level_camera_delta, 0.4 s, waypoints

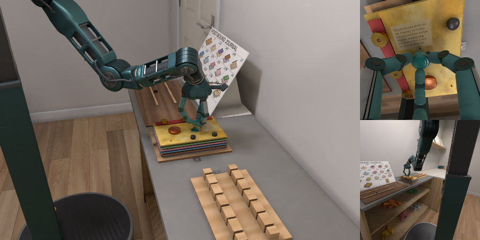R 54 539 959, 0 100 0, -47 0 -88, 28, tips 0 -23 153, 21 12 152, -17 10 151. Base. Camera 630, 0 49 87, 100 0 0

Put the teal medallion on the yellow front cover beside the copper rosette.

R510506500501500500485t500504499i495497498m503500500 B500500500
